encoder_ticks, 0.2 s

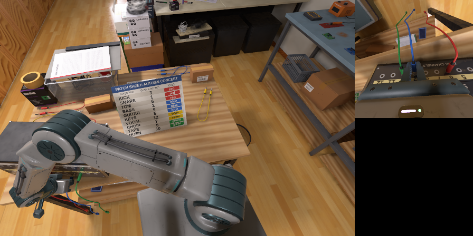R joints -56 68 22 81 -64 50 132, 347 529 810, 38 -11 -92, 30 95 1, 13. Torso joints 607. Base. Head -17 54. Camera -7 130 1609, 56 -17 -81, -29 -96 0
1414,2819,2304,2965,1324,2621,3547,13,607,0,0,2048,1857,2663

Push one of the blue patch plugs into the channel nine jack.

1420,2819,2301,2964,1320,2619,3542,0,608,0,0,2048,1857,2663
